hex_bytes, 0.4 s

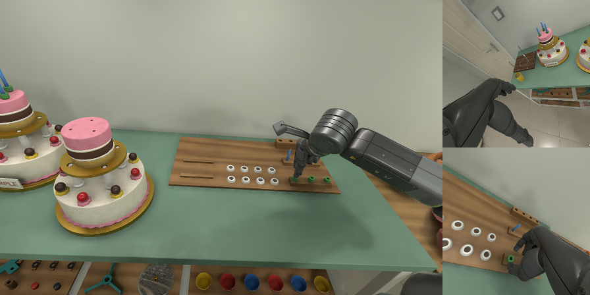R 254 407 471, 0 100 0, 25 0 97, 15, tips 15 25 124, 15 68 125, 6 43 74, -10 40 66, -21 39 60. L -532 119 25, 0 100 0, 57 0 -82, 96, tips 15 12 123, 21 -106 124, 4 -106 125, -13 -107 122, -28 -104 102. Base. Head -35 30. Camera 476, 5 59 80, 100 -8 0

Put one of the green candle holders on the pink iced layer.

7AF82A8558068097EBD698008008008008008008008008008008008008008008007FC801801800800800000800800800800800800800800800800800800800800800800800800800800
